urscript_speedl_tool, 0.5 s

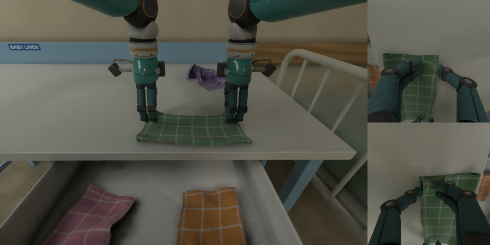R 124 232 382, 2 100 -1, 0 -1 -100, 26, tips 0 -22 145, 12 21 146, -12 21 147. L -85 231 384, 0 100 0, 0 0 100, 26, tips 0 22 145, 12 -21 146, -12 -21 147. Base. Head 0 34. Camera 1058, 0 56 83, 100 0 0

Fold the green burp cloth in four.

speedl(in_tool([0.001, -0.004, -0.043, 0.00, 0.00, 0.00]), a=5) # right
rq_move(186) # right
set_thumb([0.000, 0.000, 0.000]) # right
set_index([0.000, 0.000, 0.000]) # right
set_middle([0.000, 0.000, 0.000]) # right
speedl(in_tool([0.000, 0.006, -0.043, 0.00, 0.00, 0.00]), a=5) # left
rq_move(186) # left
set_thumb([0.000, 0.000, 0.000]) # left
set_index([0.000, 0.000, 0.000]) # left
set_middle([0.000, 0.000, 0.000]) # left
set_base([0.000, 0.000, 0.000])
set_head([0.00, 0.00])
